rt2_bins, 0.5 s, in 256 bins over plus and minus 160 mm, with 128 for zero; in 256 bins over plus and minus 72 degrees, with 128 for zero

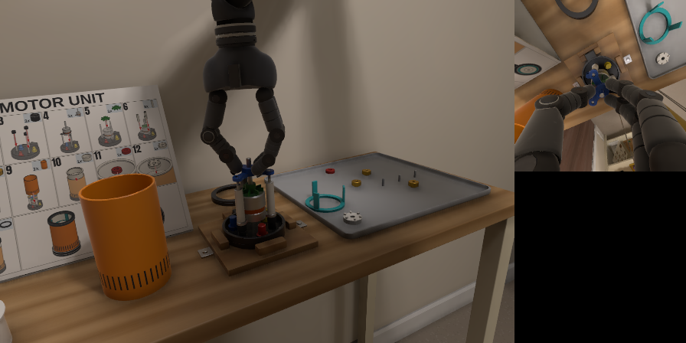R 552 -49 146, -1 0 -100, -78 -62 1, 15, tips 0 -20 177, 15 18 179, -15 18 178. Base. Camera 163 308 307, 68 -66 -32, -71 -70 -7

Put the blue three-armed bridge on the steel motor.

0 128 128 124 128 128 128 255 128 128 128 128 128 128 128 127 128 128 128 128
